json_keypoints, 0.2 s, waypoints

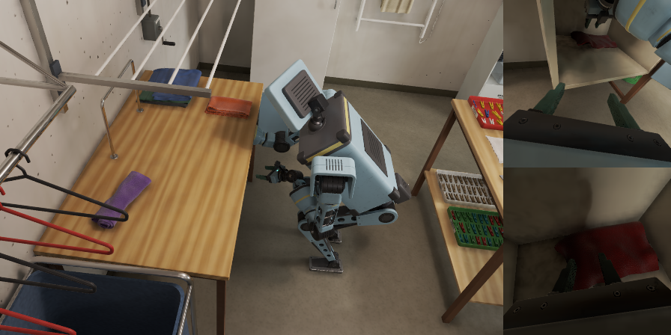R 786 -278 513, 68 -12 -72, -4 -99 13, 42. L 435 -110 486, 82 -43 -39, -47 -88 -2, 80. Base. Camera 400 1460 1994, 5 -73 -69, -99 -12 6
{"right": {"points": [704.2, -263.5, 599.7, 787.0, -247.1, 509.0, 784.6, -308.3, 516.8]}, "left": {"points": [337.3, -59.1, 533.0, 411.6, -154.3, 485.0, 458.6, -66.3, 487.0]}, "base": [0.0, 0.0, 0.000]}

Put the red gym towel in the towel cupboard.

{"right": {"points": [698.7, -226.9, 603.0, 781.3, -201.8, 514.1, 781.9, -263.2, 518.6]}}
